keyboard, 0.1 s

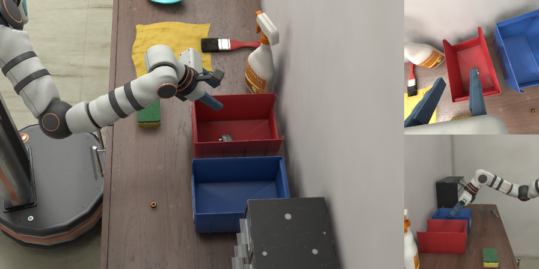R 66 1084 807, 64 77 4, 7 0 -100, 61. Camera 2091, 2 83 55, 100 -3 0

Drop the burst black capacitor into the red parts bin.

esc
